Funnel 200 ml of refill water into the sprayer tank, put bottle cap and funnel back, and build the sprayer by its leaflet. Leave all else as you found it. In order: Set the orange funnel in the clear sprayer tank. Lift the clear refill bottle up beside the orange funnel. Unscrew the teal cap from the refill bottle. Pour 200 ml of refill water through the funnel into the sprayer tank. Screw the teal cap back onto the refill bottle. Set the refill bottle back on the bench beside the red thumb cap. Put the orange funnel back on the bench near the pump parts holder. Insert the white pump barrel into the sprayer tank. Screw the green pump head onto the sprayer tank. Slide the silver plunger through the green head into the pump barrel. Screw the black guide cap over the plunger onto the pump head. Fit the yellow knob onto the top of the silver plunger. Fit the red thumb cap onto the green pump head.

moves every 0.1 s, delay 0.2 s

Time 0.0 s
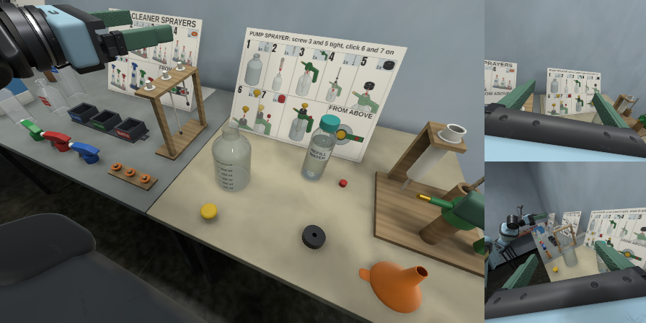C547 R553534281436507576577504564110e614593204 L462522347566507575575503434110e365557281 E526546

hold
R500498500e503496498 L500498500
R500493500e505488495 L500493499e499493499
R500487499e504483495 L500487499e499486499
R500482499e502480497 L500481499e499480499
R500477500e502476500 L500477500500500500500e499475499
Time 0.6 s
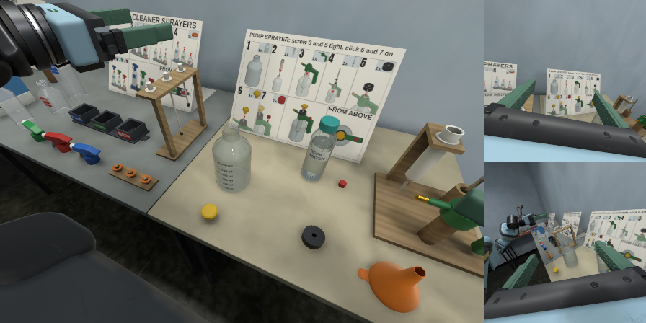C547 R551532279437507577578504563110e613590201 L462520347567507574574503432110e363555282 E526546

R500473500501500500500e503474501 L499474500e498473499
R499476500e502476500 L499477500e499476499
R499480499e500479499 L500479500501500500500e499478499
R500482500e499481498 L500481500e499479498
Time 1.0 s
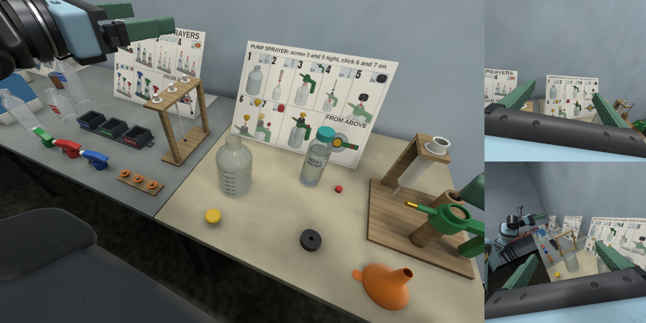C546 R551531281436507577577504564110e615589204 L461520348567507574574503433110e363553282 E526546

R501481500e499480498 L500480500e499479498
R500479500e500478498 L500479499e499477499
R500480500e499478497 L500480499e499478498
R500481499500500499500e498479496 L499481500e499477497
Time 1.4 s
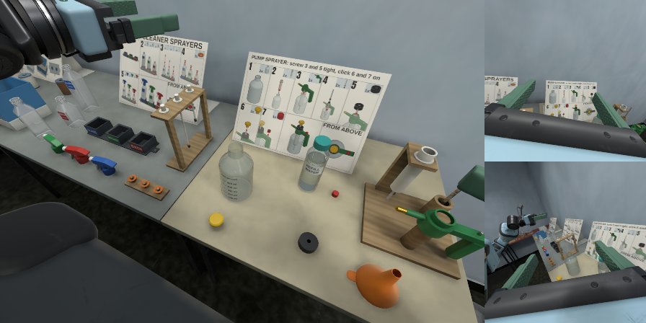C547 R557527284436507577577504563110e620585206 L467515351567506574574503433110e368549285 E526546

R500479499e499477496 L499478500e498475497
R500479500e499477495 L500479500e498474497
R500478500e498476495 L500479500e498473497
R500479500e497476493 L500480500e498472496
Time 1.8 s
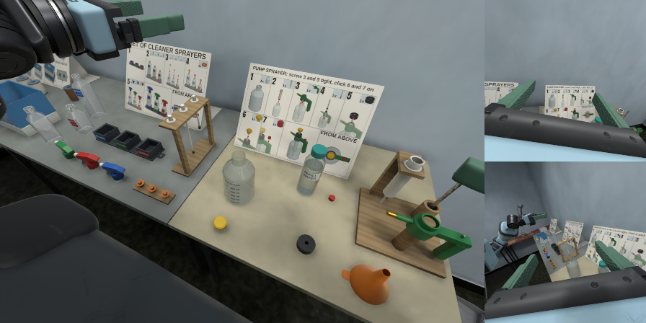C546 R556529287436507577577503564110e619585208 L465517354567506574574503433110e366548287 E526546

R500480500e497476491 L500480500e497470495
R500484501e496478489 L500484501e497471494
R501490502e494482487 L500491501e497474494
R501497502499500501500e496490490 L500498502499500500500
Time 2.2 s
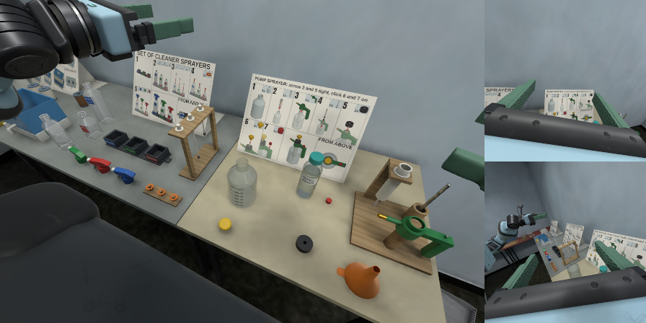C546 R558533293437507577577503563110e619588210 L468521361567506574574503433110e367548292 E526546

R501502501 L501502502
L501502501499500501500
hold
hold
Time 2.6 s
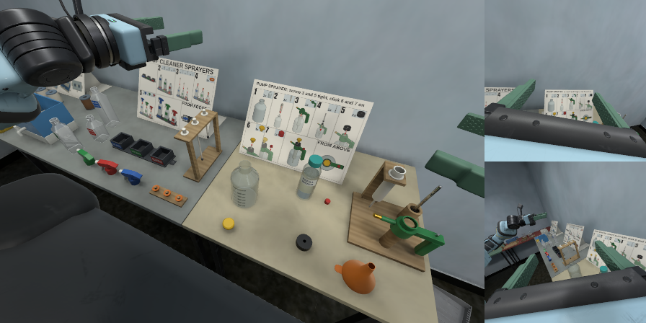C546 R560540296437507577578505563110e619593209 L470529364567507574574503432110e368552293 E526546

hold
B500501500
B500504499
R499499500 B501508498
B501512496
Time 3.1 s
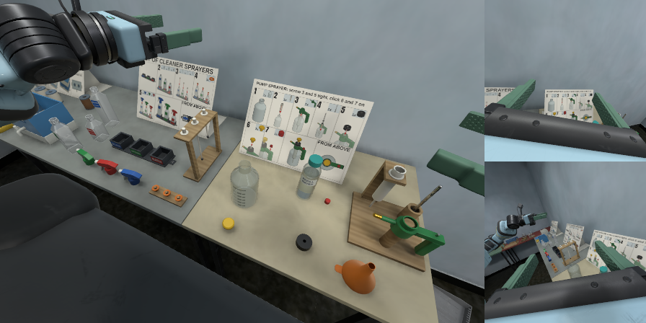C546 R559540296437507577578505563110e618593209 L470528363567507574574503432110e367551294 E526546

B501517495
B501521494
B502524493
B502527492
